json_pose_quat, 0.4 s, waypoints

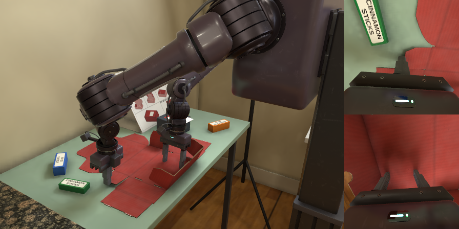R 412 -56 16, 0 13 -99, 100 2 0, 66. L 513 186 21, 7 2 -100, 10 -99 -1, 0. Base. Camera -167 759 632, 54 -75 -39, -81 -59 1
{"right": {"position": [0.412, -0.056, 0.016], "rotation": [0.046, -0.700, -0.711, -0.047], "gripper": 0.066}, "left": {"position": [0.513, 0.186, 0.021], "rotation": [0.006, -0.998, -0.050, -0.035], "gripper": 0.000}, "base": [0.000, 0.000, 0.000]}

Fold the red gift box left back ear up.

{"right": {"position": [0.407, -0.056, 0.006], "rotation": [0.050, -0.700, -0.711, -0.049]}, "left": {"position": [0.515, 0.177, 0.038], "rotation": [0.000, -0.998, -0.048, -0.035]}}
